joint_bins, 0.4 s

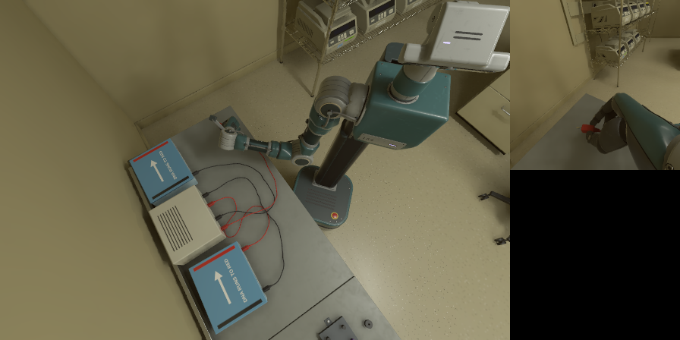R joints 5 4 78 100 -53 -90 131, 18 -620 54, -19 -65 -73, -93 35 -7, 3, tips 15 32 124, 16 56 125, 7 44 65, -10 41 57, -21 40 52. Torso joints 768. Base. Camera 584 -217 1077, -35 -16 -92, -31 95 -5

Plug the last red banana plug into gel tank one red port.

114 130 125 137 171 154 94 1 128 128 128 128 128 128 128 128 127 128 129 127 128 129 127 128 128 128 128
